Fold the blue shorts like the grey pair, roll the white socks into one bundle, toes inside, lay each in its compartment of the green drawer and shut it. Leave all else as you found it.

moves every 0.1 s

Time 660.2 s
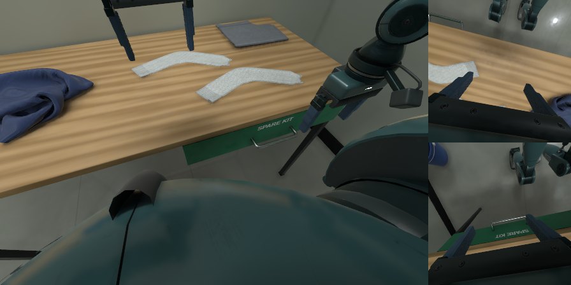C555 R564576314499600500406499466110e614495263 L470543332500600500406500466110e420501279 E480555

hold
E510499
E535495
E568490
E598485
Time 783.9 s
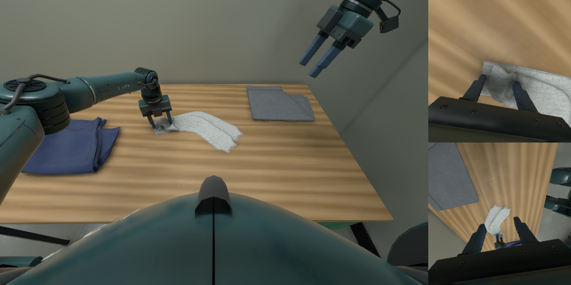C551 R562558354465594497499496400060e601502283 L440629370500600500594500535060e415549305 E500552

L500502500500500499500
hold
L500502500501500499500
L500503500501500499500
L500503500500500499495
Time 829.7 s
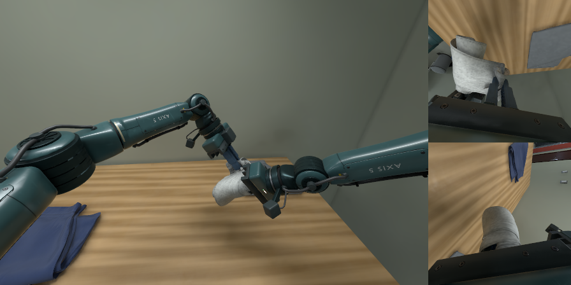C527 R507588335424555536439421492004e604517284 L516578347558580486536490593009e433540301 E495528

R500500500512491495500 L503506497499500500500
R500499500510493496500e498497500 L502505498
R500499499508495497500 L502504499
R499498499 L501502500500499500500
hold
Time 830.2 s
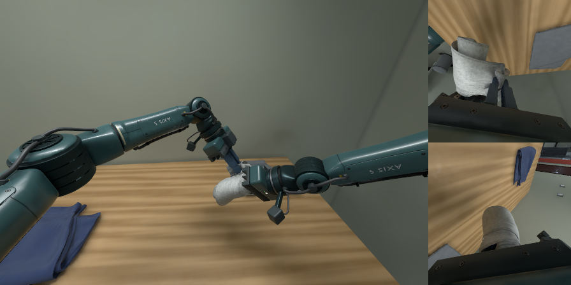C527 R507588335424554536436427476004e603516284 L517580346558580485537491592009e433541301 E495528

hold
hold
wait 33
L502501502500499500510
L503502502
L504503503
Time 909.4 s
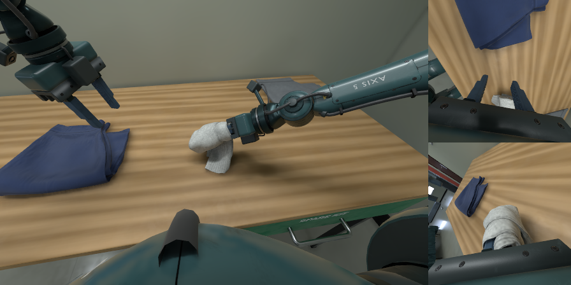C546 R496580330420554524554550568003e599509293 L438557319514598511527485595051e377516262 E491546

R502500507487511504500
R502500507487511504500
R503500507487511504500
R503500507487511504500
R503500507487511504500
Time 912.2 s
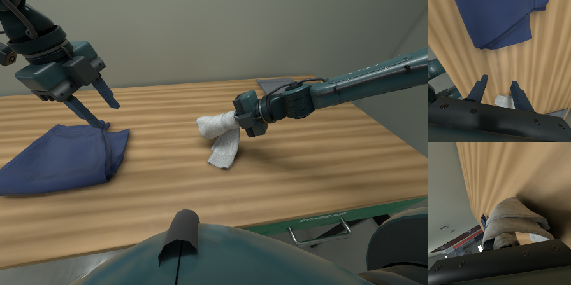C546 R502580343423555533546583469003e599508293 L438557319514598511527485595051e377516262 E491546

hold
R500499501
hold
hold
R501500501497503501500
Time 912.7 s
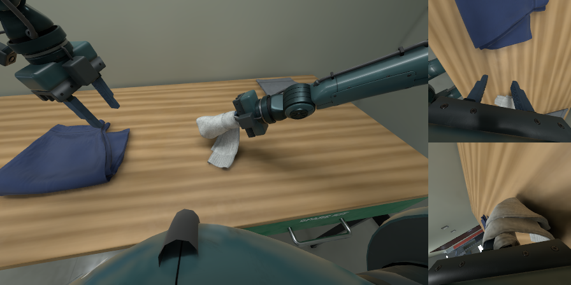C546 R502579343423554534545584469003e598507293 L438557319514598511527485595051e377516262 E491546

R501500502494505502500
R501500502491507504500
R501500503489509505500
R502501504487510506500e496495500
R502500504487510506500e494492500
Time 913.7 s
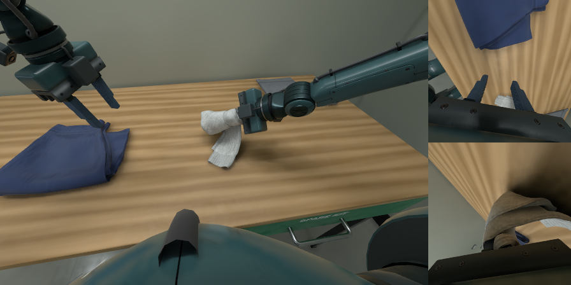C546 R503579346424554537513568427003e596505293 L438557319514598511527485595051e377516262 E491546

R501500504487511506500e522529499
R502500503487510507500e517524499
R503499503487510507500
R502499504487510506500
R502500504487510506500e499499500
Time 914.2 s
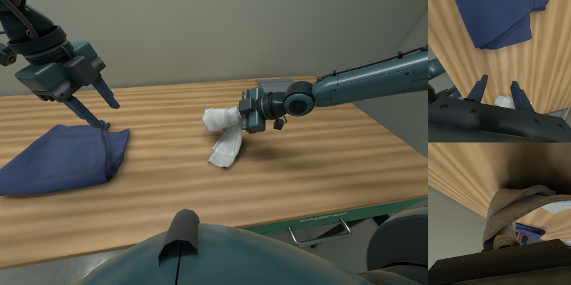C546 R505579349425554539490548413003e602513293 L438557319514598511527485595051e377516262 E491546

R503501504487511507500e499499500
R502500504488511506500e499499500
R502500504488511506500
R502499504487510507500
R502499504487510507500
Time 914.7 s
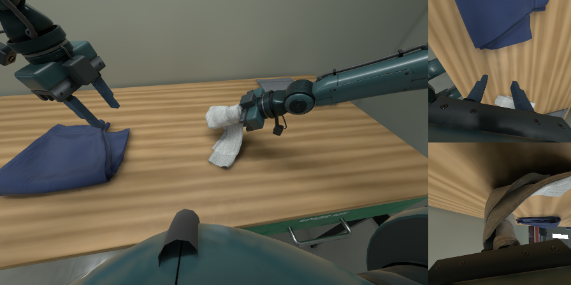C546 R506579350426554540470527409003e602513293 L438556319514598511527485595051e377516262 E491546

R503500504487510507500
R502500504488511507500
R502501504488511507500e495492501
R502499504488510506500e501500500
R504500504487511507500e501501500
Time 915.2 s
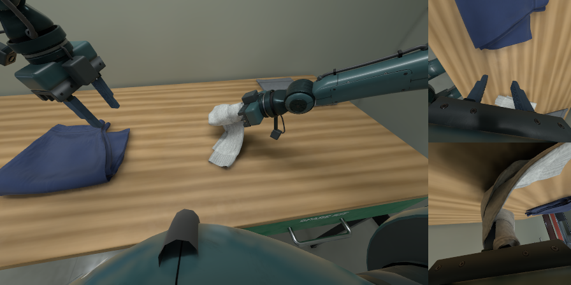C546 R507580353427554542449498414003e601512293 L438557319514598511527485595051e377516262 E491546

R503500504487511507500e498497500
R502500504487510507500e497497500
R502500504488510507500e499498500
R503500504488511507500
R502500504487511508500
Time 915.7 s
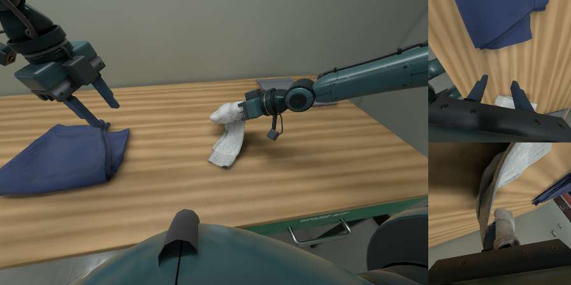C546 R508579355428554544436472429003e600510293 L438556319514598511527485595051e377516262 E491546

R502499504487511508500
R503500503488510507500
R503500503488510507500
R503501504487511507500
R503500504487511508500
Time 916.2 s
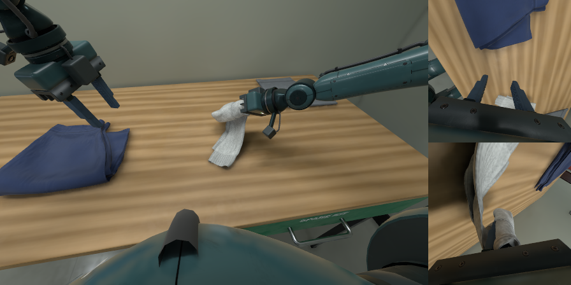C546 R510579357429554545430448451003e600510293 L438556319514598511527485595051e377516262 E491546

R502499504488510508500
R503500503488510508500
R502500503488510507500
R502500504488511507500
R502500504488511508500
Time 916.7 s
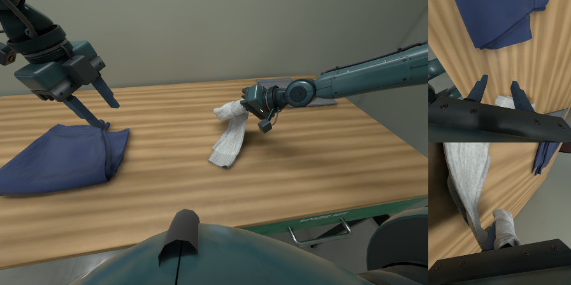C546 R511579359430554546431432475003e600510293 L438556319514598511527485595051e377516262 E491546

R503500503489510507500
R502500502493506505500
hold
hold
hold
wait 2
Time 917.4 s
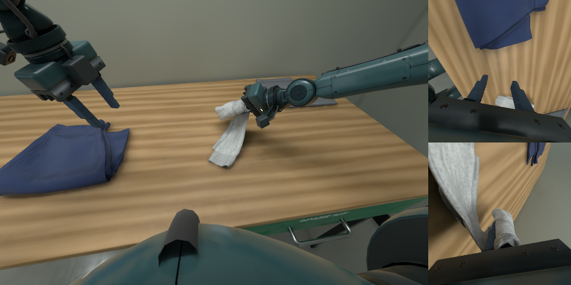C546 R512579360430554547436424492003e600511293 L438556319514598511527485595051e377516262 E491546

R499499499
hold
hold
hold
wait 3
R501500501495505503500
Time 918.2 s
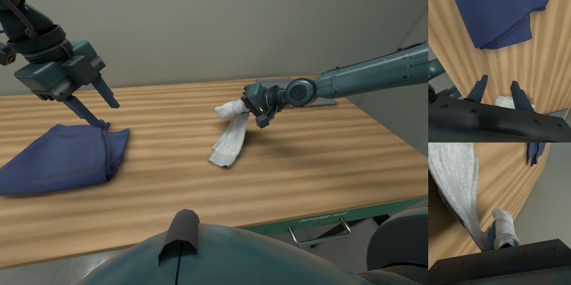C546 R512579359430554547436424492003e600510293 L438556319514598511527485595051e377516262 E491546

R502500503490509506500
R503500504488510508500
R503500504488510508500
R503500504488511508500
R502500503488511508500
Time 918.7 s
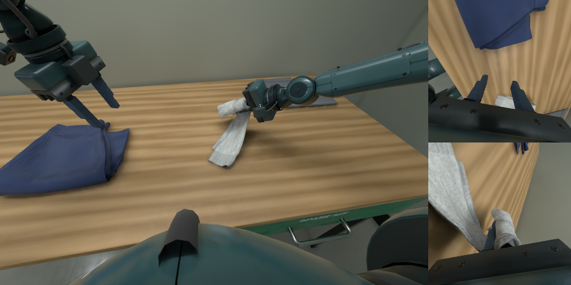C546 R513579361431554549446417516003e599510293 L438556319514598511527485595051e377516262 E491546

R503500503488510508500
R503500504488510508500
R503500504488511508500
R503500503489511508500
R503500503489510509500
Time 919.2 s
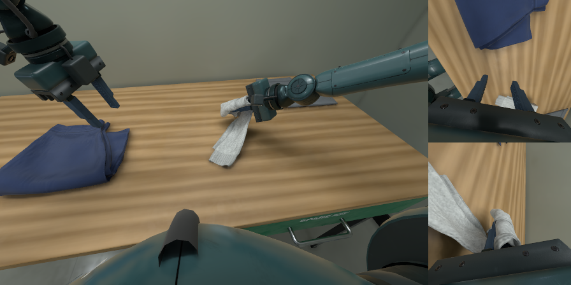C546 R515579363433554550467417546003e599509293 L438556319514598511527485595051e377516262 E491546

R502500504489510509500
R503500504488511508500
R503500503488511508500
R503499503489510509500
R503500504489510509500
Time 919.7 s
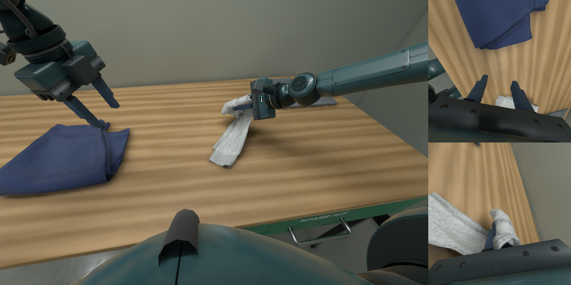C546 R516579365434554552491426566003e600510293 L438556319514598511527485595051e377516262 E491546

R503500504489510509500
R502500503488511508500
R503500503488511508500
R503500503489510509500
R503500503489510509500
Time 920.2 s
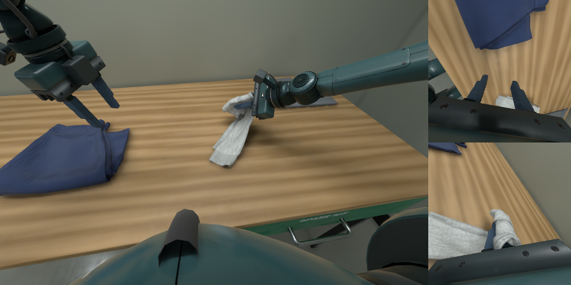C546 R518579367435554553517442580003e600510293 L438556319514598511527485595051e377516262 E491546

R503500504489511509500
R503500504489511509500
R503500503489510509500
R503500503489510509500
R503500503489510509500
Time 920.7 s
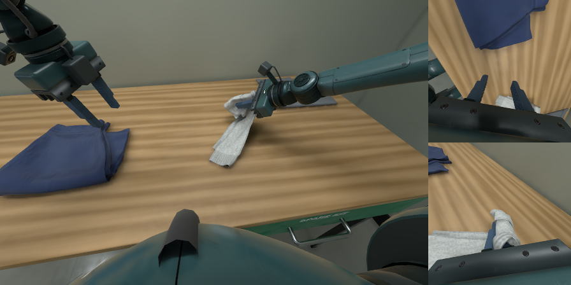C546 R519579368436554554539461584004e600510293 L438556319514598511527485595051e377516262 E491546

R503500503489511509500
R503500504489511509500
R503500504489510509500
R503500503489510509500
R503500503489511509500
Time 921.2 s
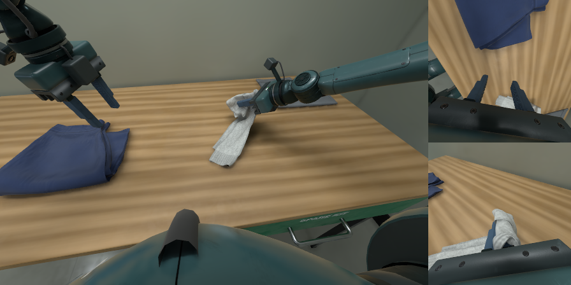C546 R521579370437554556559487580004e600510293 L438556319514598511527485595051e377516262 E491546

R503500503489511509500
R503500503490510509500
R503500503490510510500
R503500503489511510500
R503500503489510509500
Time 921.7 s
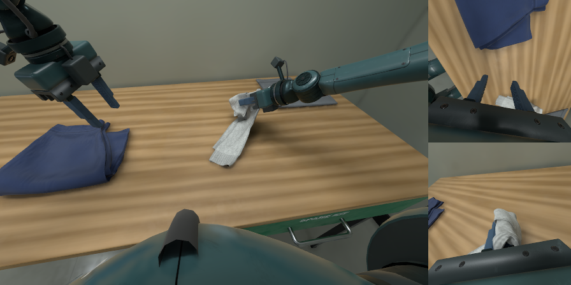C546 R523579372438554557575516565004e600510293 L438556319514598511527485595051e377516262 E491546

R503499503490509508500
R502500503492509508500
R502500502494507507500
R501500501495505505500
hold
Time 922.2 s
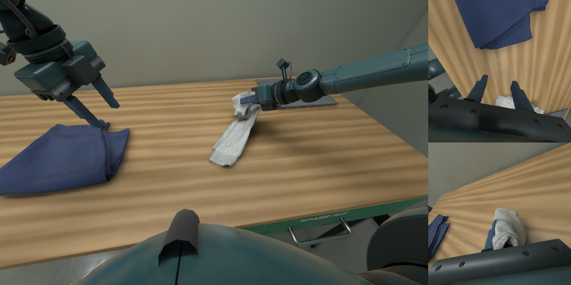C546 R524579373439554558579535550004e600510293 L438556319514598511527485595051e377516262 E491546

hold
hold
hold
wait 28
L508503501502501500495
L516505503503501500490
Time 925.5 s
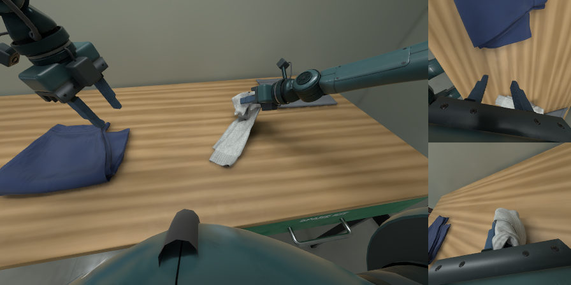C546 R524579373439554558579535550004e600510293 L440557319514598513528484595045e378516262 E491546

L523507504504502499500
L526507505506502499495
L529508506507502499500
L532509506507503499495
L535510506507503499500
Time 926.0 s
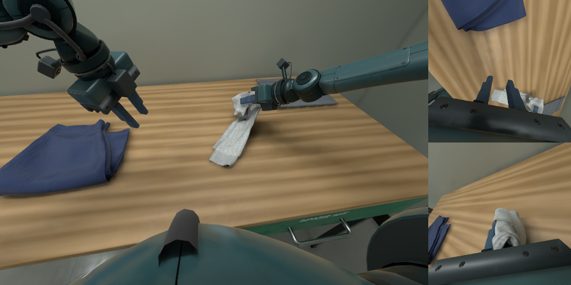C546 R524579373439554558579535550004e600510293 L455562322516596523531473591031e383515269 E491546

L536510506508503499495
L537511507508503499500
L537511507508503499495e521496518
L538512507508503499500e525495519
L538512506508503499495
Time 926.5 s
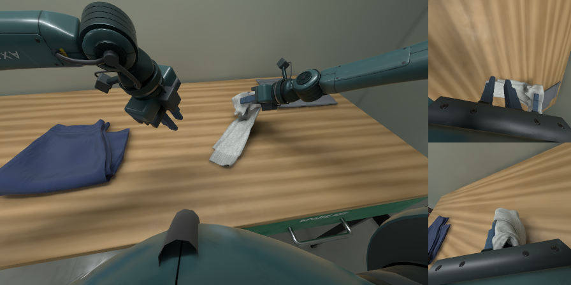C546 R524579373439554559579535550004e600510293 L475568325519591536536460584016e394514279 E491546

L537513506507502499500
L535514506506502499495
L533514506505502499500
L531514505505502499497
L527515505
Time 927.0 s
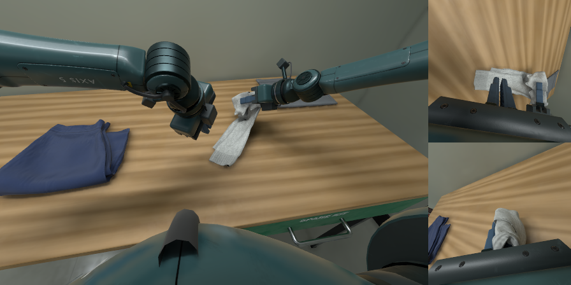C546 R524579373439554558579535550004e600510293 L493575328522587544538451578005e408516289 E491546

L524517505502501500500
L522520507
L520523510e520510510
L517527515
L515528518
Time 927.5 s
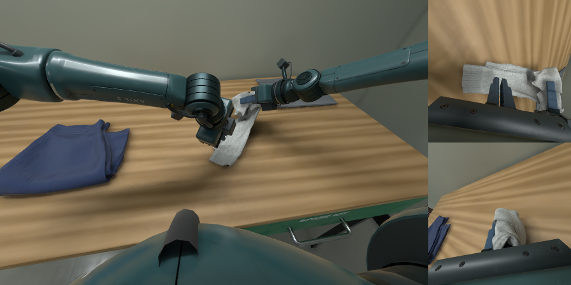C546 R524579373439554559579535550004e600510293 L503586333522587545539450578005e420521295 E491546

L511526515
L507521511
L503515506
L501510502
L500507500
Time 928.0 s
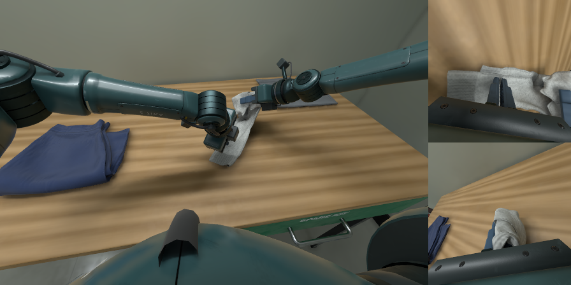C546 R524579373439554558579535550004e600510293 L507597338522587545539450578005e425529298 E491546

L500506500
L500505500
hold
L500505500
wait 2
R501500501499500500510
R501500501500500500506
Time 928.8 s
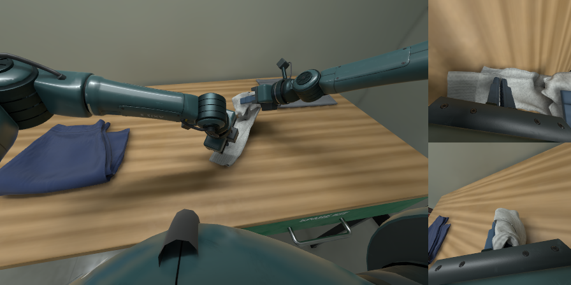C546 R524579373439554558579535550004e600510293 L507597338522586545539450577005e425530298 E491546

hold
hold
hold
hold
R500501501499500500509
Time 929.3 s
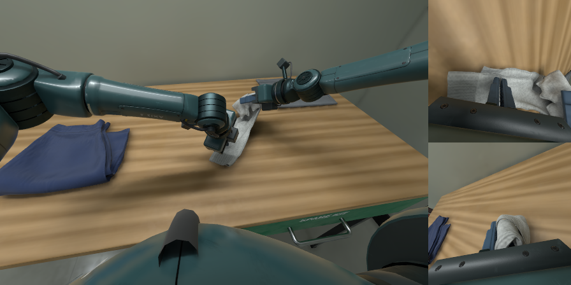C546 R524579373439554559579535550009e600510293 L507597338522586545539450577005e425530298 E491546

hold
R500501500500500500500
hold
R500500500500500500509
R500500501
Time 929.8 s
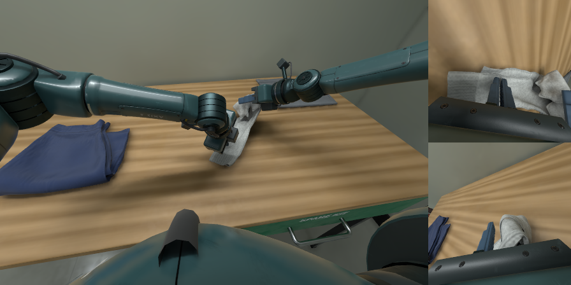C546 R524579373439554558579535550022e600510293 L507597338522586545539450577005e425530298 E491546

hold
hold
R500500500500500500508
hold
hold
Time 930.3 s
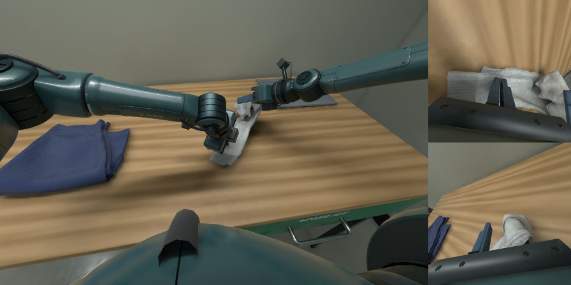C546 R524579373439554558579535550035e600510293 L507597338522586545539450577005e425530298 E491546

R500501501
R501501501
R503501501500501500500
R506502502500503500500
R508502503500504500500
R511503503500505500500
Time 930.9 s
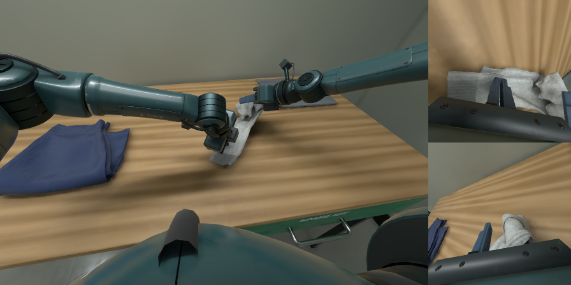C546 R527579374442554561581535546035e600509293 L507597338522586545539450577005e425530298 E491546

R514504503500506500500
R516505503499507500500
R517504504499508500500
R519504504500509500500
R520504504500509500500
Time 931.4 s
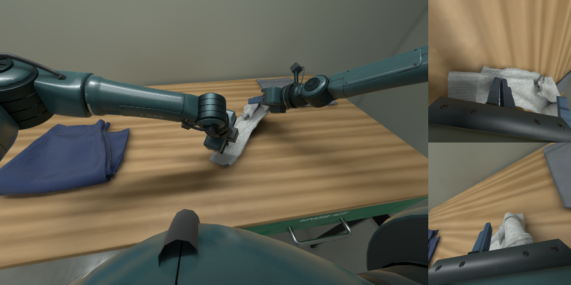C546 R535581375450554568587535535035e600507291 L507597338522586545539450577005e425530298 E491546

R520505504500508500500
R520505504500508500500
R519504504500507500500
R518503504500507499500
R518503503500506499500
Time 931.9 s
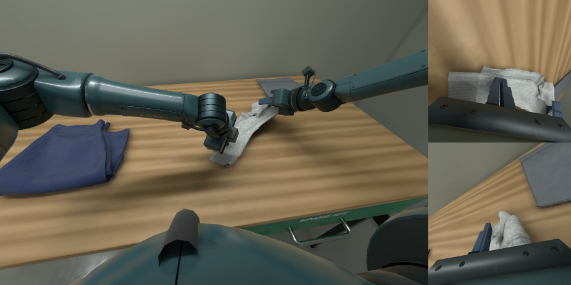C546 R546583377461554575591535522035e600504290 L507597338522586545539450577005e425530298 E491546

R517503502500505500500
R514503502499504500500
R507501502
R501500501500501500500
R500501500
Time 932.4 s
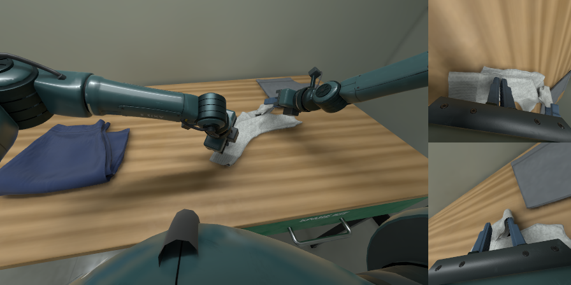C546 R551584377465554576592535517035e601504289 L507597338522586545539450577005e425529298 E491546

R500501500
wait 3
R501501501 L499505498
L497505495
R501502501 L496505493
R501501502 L495505492
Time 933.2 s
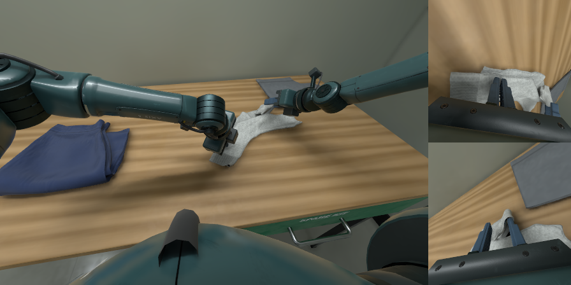C546 R551584377465554576592535517035e601504289 L506597337523586545538449577004e424529298 E491546

R502502502 L494505491e497498499
R502502502 L494505490e494495498
R502502501 L494505489
R502502502 L493504489
R502502502 L493504488
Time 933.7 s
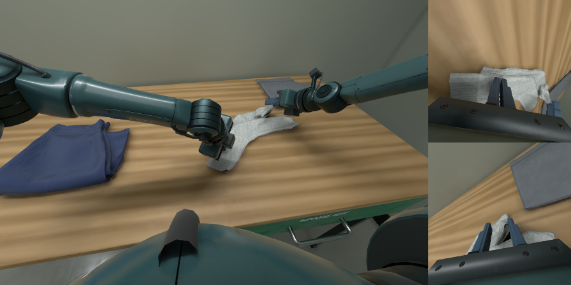C546 R552585378465554576592535517035e601505289 L504597332523586545538449577004e421527297 E491546

R502502502 L493505488
R502502502 L493504488
R502503502 L492504488
R502503502 L492504488
R502502502 L493504487
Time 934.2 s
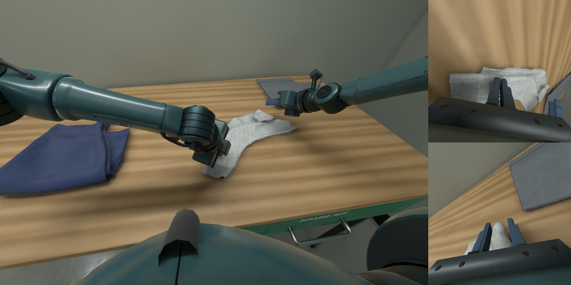C546 R553586379465554576592535517035e602507289 L501597327523586545538449577004e418527296 E491546

R502502502 L493504487
R502502502 L493504488e493508499
R502502502 L493504489e491511499
R502501502 L493504489e493512499
R502502502 L494504489e494511499
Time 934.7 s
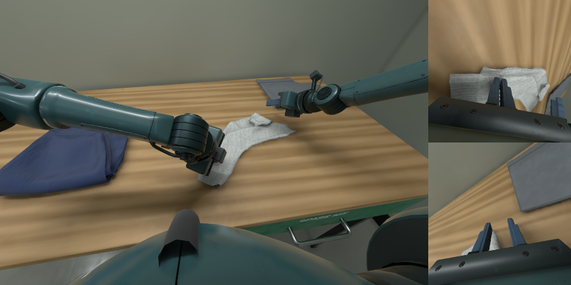C546 R554587380465554576592535517035e603508289 L497598321522586545538449577004e413530295 E491546

R502502502 L495504490e495511499
R502502501 L495504491e495510499
R501501501 L495504493e493509498
R501501501 L496505494e496510499
L496504494e496511499
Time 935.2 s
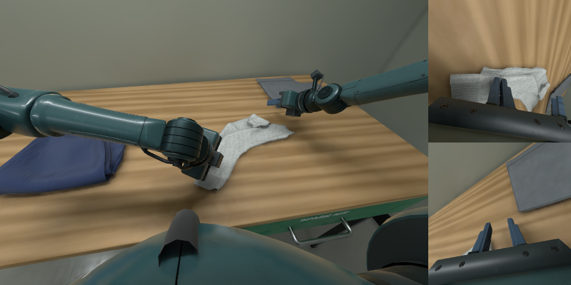C546 R555587381465555576592535517035e603509289 L496596317523586545538449577004e410534294 E491546

hold
hold
hold
hold
R495500496500496498503
R490499491501493496505
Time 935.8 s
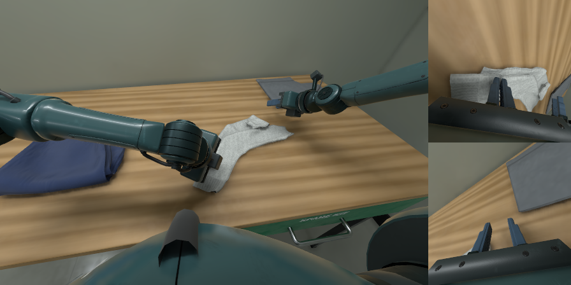C546 R555588381465555576592535518036e604509289 L495597317523586545538449577004e410536294 E491546

R486499488501491494500
R484499486501490493500
R482499483502488492500
R481499481502486492504
R480499480501486491500
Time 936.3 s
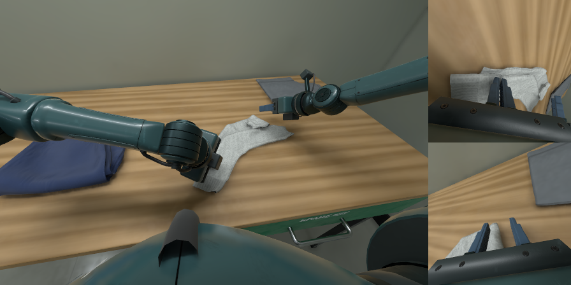C546 R547587373457558570590523536044e602505288 L495597317523586545538449577004e410536294 E491546

R479500480501486491500
R479499481502486491500
R481499482501487492504
R483499483501488493500
R485500485501489493500
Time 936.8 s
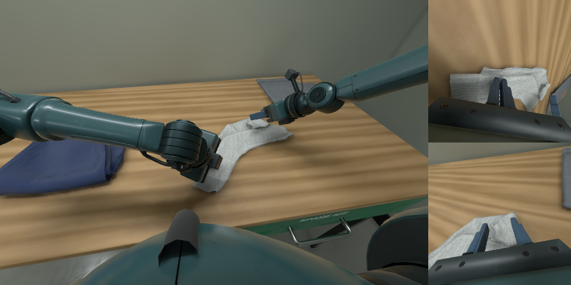C546 R536586363451563560581508558048e597499288 L495597317522586545538449577004e410536294 E491546

R488500488501491494500
R491500491501494496500
R495500495500497498500
R498500499500499499503
hold
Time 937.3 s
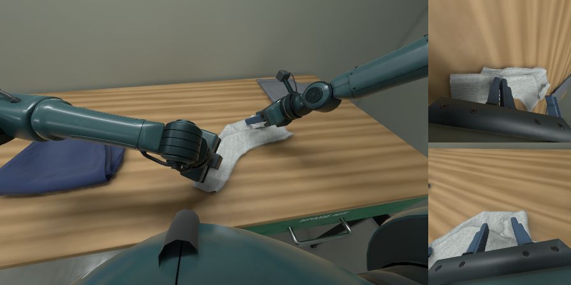C546 R530586358449567555574501568051e594496288 L495597317522586545538449577004e410536294 E491546

hold
hold
hold
R498506500
R497511500
R496515501
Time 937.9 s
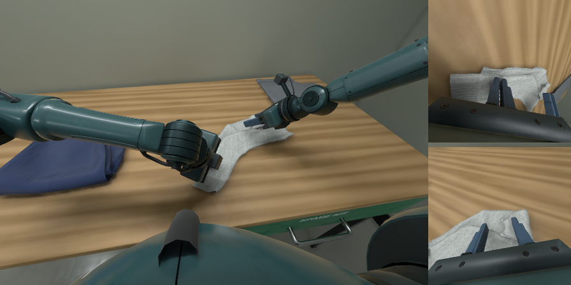C546 R530589358449567555574500568051e593497290 L495597317522586545538449577004e410536294 E491546

R495516501
R495515500
R496512500
R498507500
hold
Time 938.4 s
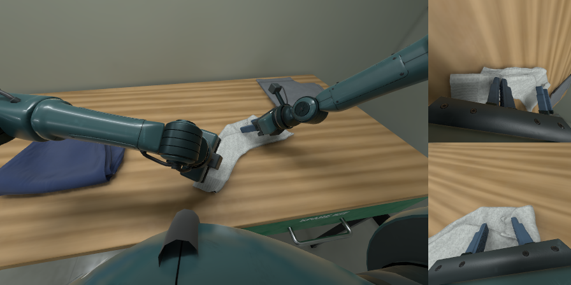C546 R528595358449567555574500568051e591501295 L495597317522586545538449577004e410536294 E491546

R500500500
hold
R500500500500500501494
hold
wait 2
R500501500500500500494
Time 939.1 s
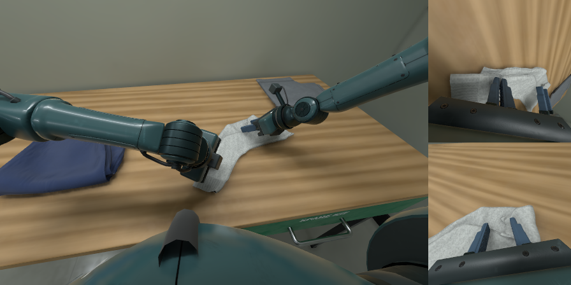C546 R528595358449566555574501568045e591501294 L495597317522586545538449577004e410536294 E491546

hold
hold
R500500500499500500495
hold
hold
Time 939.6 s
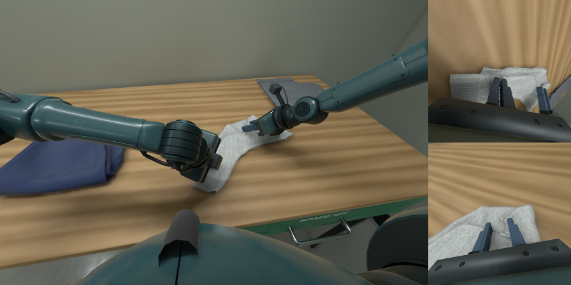C546 R528595358449567554574501568034e591501294 L495597317522586545538449577004e410536294 E491546

hold
R500500501500500500494
hold
hold
hold
R500500500500500500495
